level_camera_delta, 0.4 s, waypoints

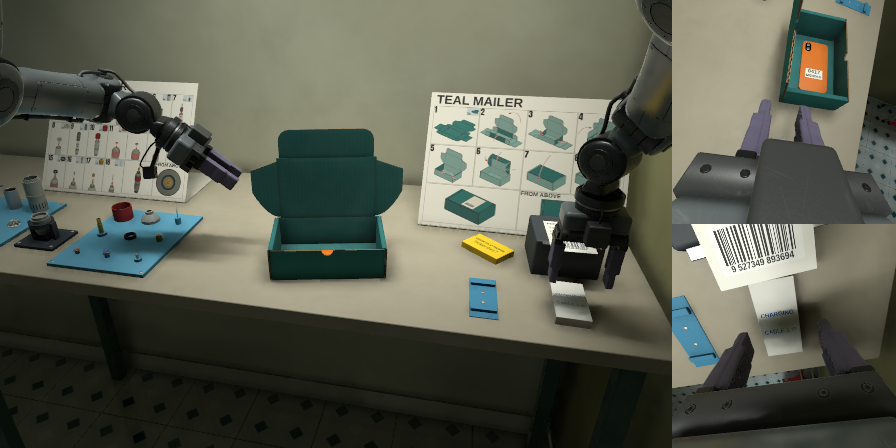R 397 476 718, 0 100 0, 97 0 -24, 75. L -213 386 951, 77 64 0, -1 0 -100, 31. Base. Camera 543, -1 46 89, 100 2 0

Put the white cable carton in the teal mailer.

R493550503500502500500 L500500500
